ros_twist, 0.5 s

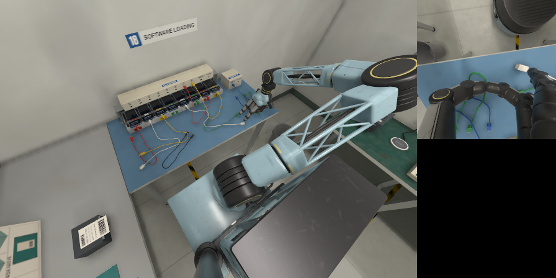R 387 -508 856, 2 6 -100, 25 97 7, 0, tips 0 -12 158, 30 95 176, 0 7 161, -30 102 174. Base. Camera -4 163 1632, 44 -31 -85, -57 -82 0

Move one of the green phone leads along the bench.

twist: {linear: {x: -0.032, y: 0.036, z: 0.146}, angular: {x: 0.00, y: 0.00, z: 0.00}}
gripper: {position: 0.000}
thumb: {thumb_x: 0.000, thumb_y: 0.004, thumb_z: -0.002}
index: {index_x: 0.000, index_y: 0.000, index_z: 0.000}
middle: {middle_x: 0.000, middle_y: -0.006, middle_z: -0.004}
ring: {ring_x: 0.000, ring_y: 0.000, ring_z: 0.000}
cmd_vel: {linear: {x: 0.000, y: 0.000}, angular: {z: 0.000}}
